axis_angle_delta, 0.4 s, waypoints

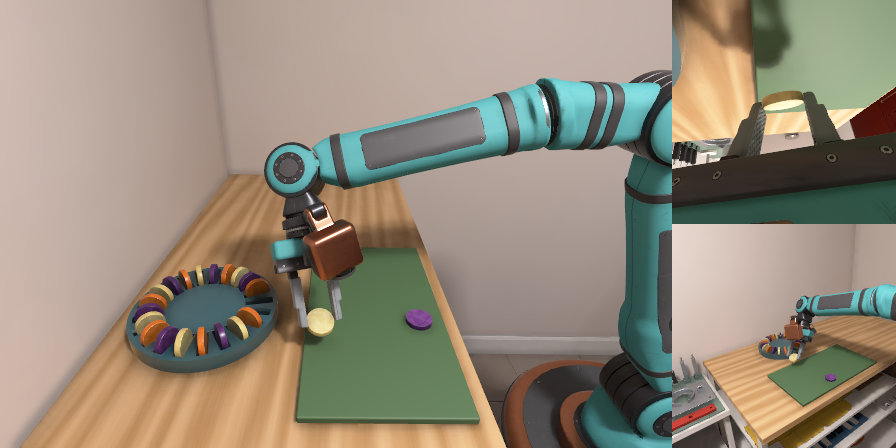R 754 62 71, -15 53 -83, -96 -28 0, 43. Base. Camera 757 516 455, -5 -89 -45, -100 5 1

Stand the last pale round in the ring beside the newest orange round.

position: 4.9 -3.8 3.0; rotation: -0.96 -0.24 -0.13 31.1; gripper: 3.9
